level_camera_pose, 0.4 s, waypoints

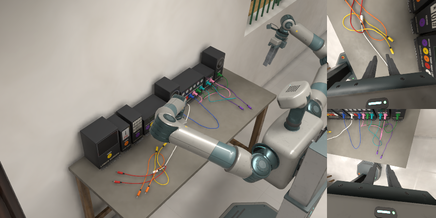R 632 1266 1738, -24 96 -11, 66 25 71, 35. L 79 1484 1329, -7 100 -5, -63 -1 78, 33. Base. Camera 1580, 1 69 73, 100 -2 0
R658817684476596489566525571035 L520871582493600495437499578033 B500500500

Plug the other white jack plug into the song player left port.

R658817685476596489566525571035 L518880574497600495412500548033
